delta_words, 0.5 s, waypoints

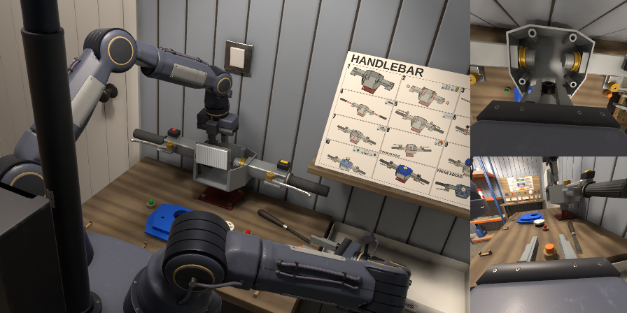R 272 790 923, -83 7 56, 56 0 83, 42. L 9 652 1159, 10 99 9, 91 -6 -40, 25. Base. Camera 850, 4 50 86, 100 -9 0

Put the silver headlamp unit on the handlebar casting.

R up 1 L down 4 tipaway 1 tipleft 3 close 25 B500500500
